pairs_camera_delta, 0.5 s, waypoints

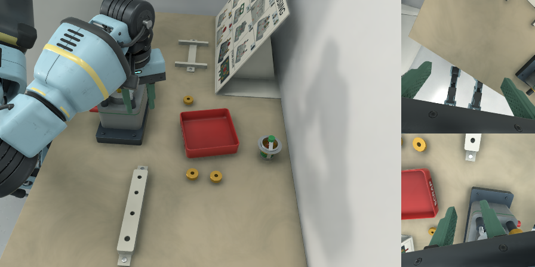R -132 -63 743, -3 66 75, -95 21 -23, 38. L -237 -477 982, -5 66 75, 33 71 -61, 110. Base. Camera 661, 5 -66 -75

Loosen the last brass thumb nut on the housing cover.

R: position x=-92 y=-42 z=+28 rotation rx=-0.6 ry=+8.1 rz=+9.6 | L: position x=+0 y=+0 z=+0 | base forward=+0 left=+0 turn_left=+0.0
